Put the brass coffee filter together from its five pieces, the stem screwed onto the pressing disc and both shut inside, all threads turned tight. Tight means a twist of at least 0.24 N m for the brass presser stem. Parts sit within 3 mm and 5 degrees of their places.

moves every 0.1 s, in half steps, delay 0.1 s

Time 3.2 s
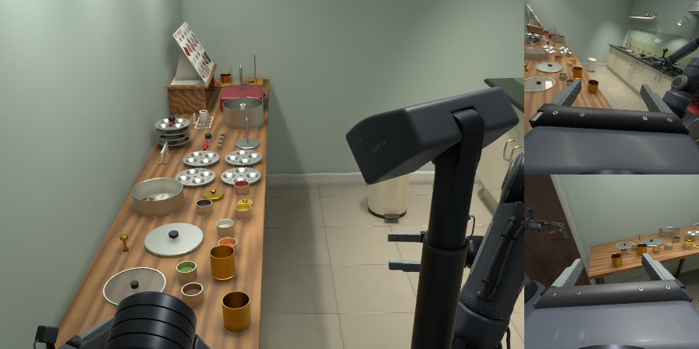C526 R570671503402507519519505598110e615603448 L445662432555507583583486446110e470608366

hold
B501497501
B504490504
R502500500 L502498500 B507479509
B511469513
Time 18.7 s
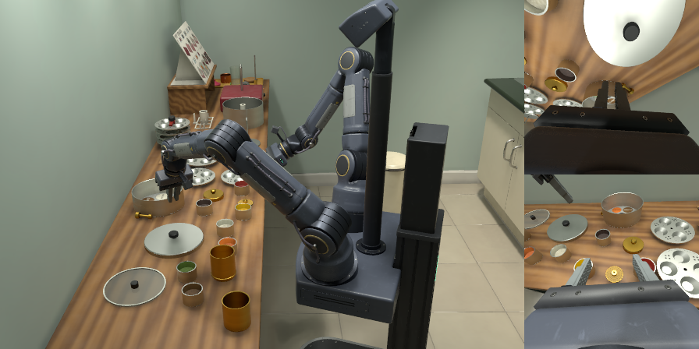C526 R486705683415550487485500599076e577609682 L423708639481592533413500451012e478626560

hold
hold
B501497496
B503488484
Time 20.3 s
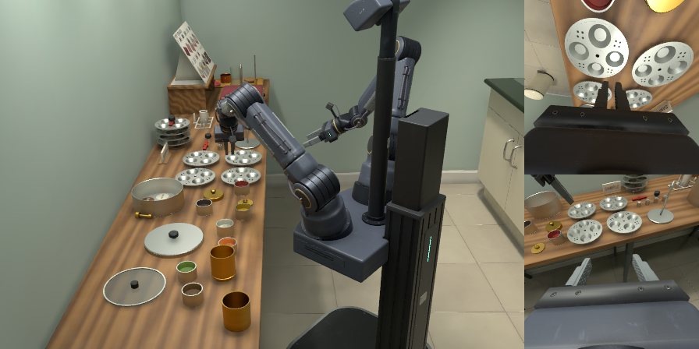C526 R540705750416550519523501597076e623609715 L464708733494592538401499487012e486626639

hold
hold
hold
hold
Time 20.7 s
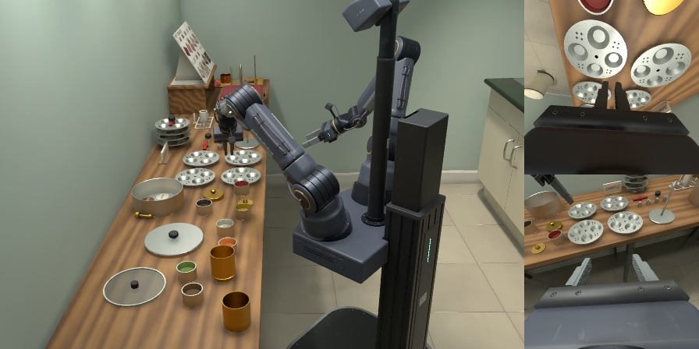C526 R539705750416550519523500597076e623609715 L463708732495592538401500487012e486626639

hold
L496498494
L490496486500500500540
L472494464500502500540
L449492443500504500540
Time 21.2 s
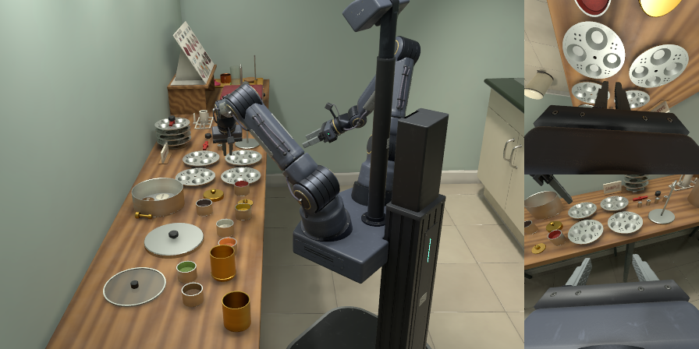C526 R539705750416550519522500597076e623609715 L462708730495592538401500487012e486626638

L427490417500504500540
L415490401498506500540
L409488393498506500535
L409490395498506500500
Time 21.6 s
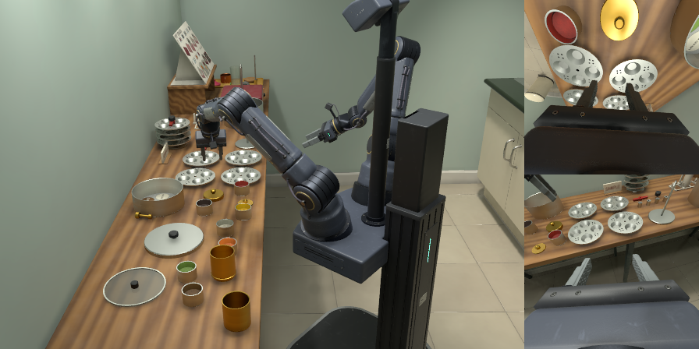C526 R539705750416550519522500597076e623609715 L446706714496593537400500490052e481625626

L409494395498506500500
L409496395500508500500
L407500391500508500500
L409502395498508500500
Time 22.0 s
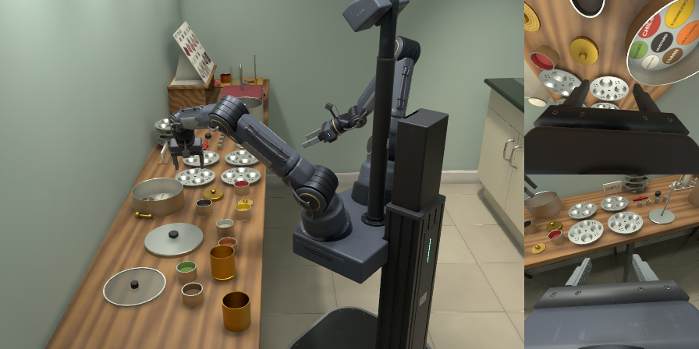C526 R539705750416550519522500597076e623609715 L427705692498593537400500495081e476627613

L409508397498508500500
L407514395498508500500
L409526397498508500500
L413536403498508500500
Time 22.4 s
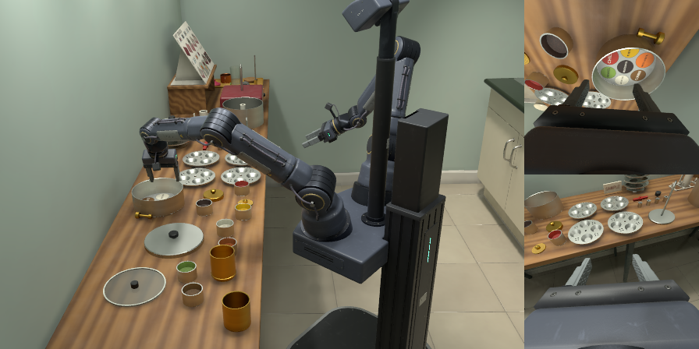C526 R539705750416550519522500597076e623609715 L408707671500593536400500501081e470633605

L417556415498508500500
L429572433498508500500
L456574462498506500500
L480562486498504502500
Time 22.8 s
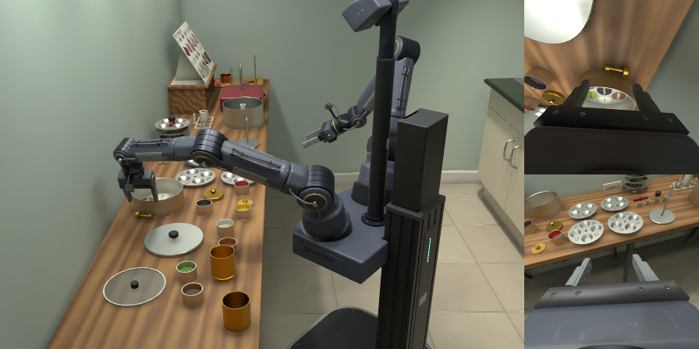C526 R539705750416550519522500597076e623609715 L392720655503594535400501507081e461648603

L496536502
L500518504
L502504504500500500500
hold
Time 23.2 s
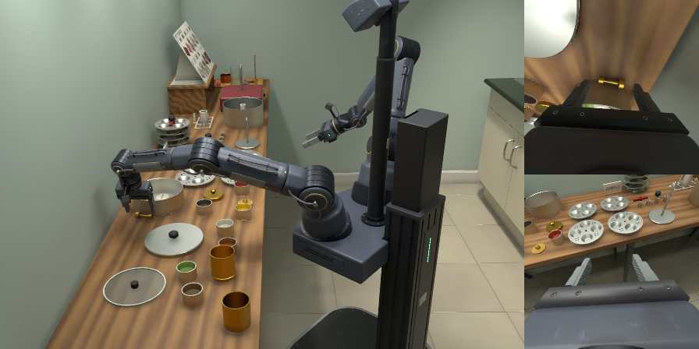C526 R539705750416550519522500597076e623609715 L390727655503594534400500508081e459654604

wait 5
L502498500
hold
hold
L502504504500504500500
L502510506500506500500
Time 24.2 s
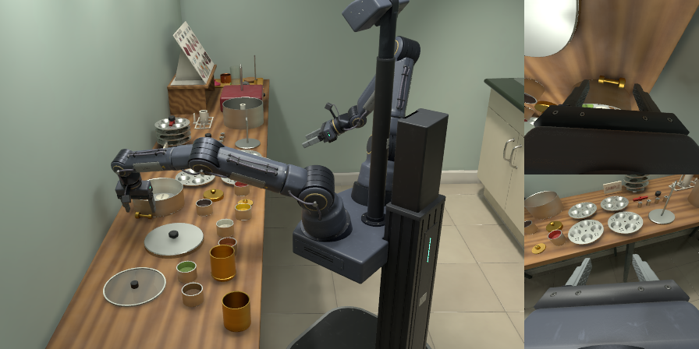C526 R539705750416550519523500597076e623609715 L390727655503594534400500508081e459654604

L502518510500508500500
L500522508500506500500
L502522508
L502518506
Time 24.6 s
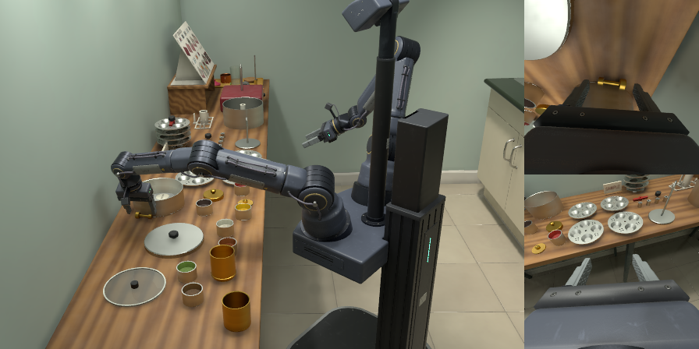C526 R539705750416550519523500597076e623609715 L390731657505594534401501513081e458658606

L502518506
L502518506
L502514506
L502510504
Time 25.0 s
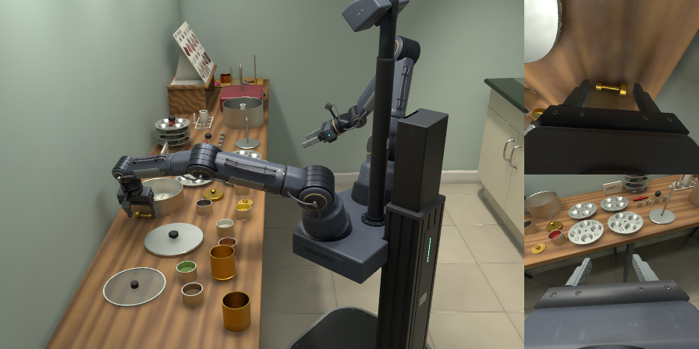C526 R539705750416550519523500597076e623609715 L390735658505594534401500513081e457660607

L502504502
L502500500
L502498500500500502465
hold
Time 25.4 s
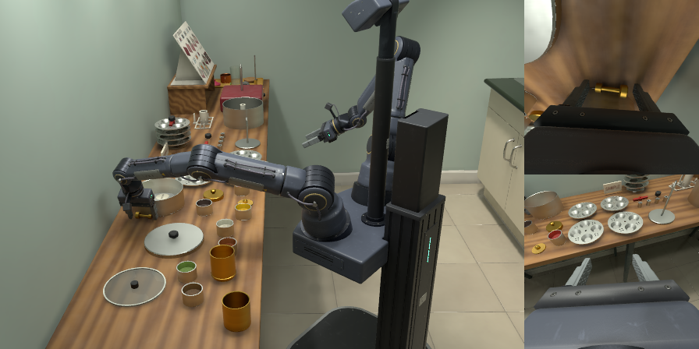C526 R539705750416550519523500597076e623609715 L391736659505594534401500513081e457661607

L502498498500500500500
hold
hold
hold
